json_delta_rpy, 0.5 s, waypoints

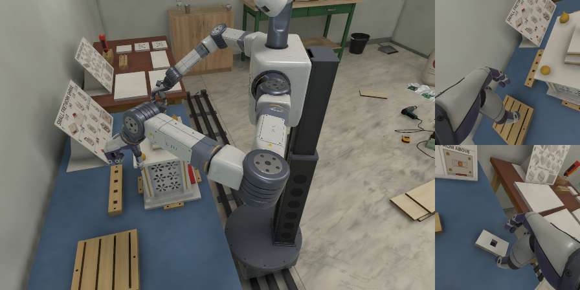R 634 -399 69, 6 12 -99, 87 -49 0, 63, tips 15 7 124, 24 86 125, 6 86 125, -9 40 66, -21 39 59. L 498 381 328, 0 0 -100, -94 34 0, 67, tips 15 -6 124, 24 -88 126, 6 -88 125, -10 -40 66, -21 -39 60. Base. Camera 171 980 895, 7 -78 -63, -100 -8 -1

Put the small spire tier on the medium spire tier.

{"right": {"position": {"x": 8.7, "y": 12.9, "z": -41.2}, "grip": 0.53, "thumb": {"thumb_x": 0.1, "thumb_y": 8.9, "thumb_z": 0.0}, "index": {"index_x": 0.0, "index_y": -5.6, "index_z": 0.0}, "middle": {"middle_x": 0.0, "middle_y": -4.8, "middle_z": -0.4}, "ring": {"ring_x": -0.1, "ring_y": 0.1, "ring_z": -0.7}, "little": {"little_x": 0.2, "little_y": -0.1, "little_z": 0.0}}, "left": {"position": {"x": 0.2, "y": -0.3, "z": -0.1}, "grip": 0.70, "thumb": {"thumb_x": 0.1, "thumb_y": 0.6, "thumb_z": 0.0}, "index": {"index_x": 0.0, "index_y": 0.2, "index_z": 0.0}, "middle": {"middle_x": 0.0, "middle_y": -0.7, "middle_z": 0.0}, "ring": {"ring_x": -0.1, "ring_y": -0.5, "ring_z": -0.1}, "little": {"little_x": 0.2, "little_y": 0.0, "little_z": 0.0}}}
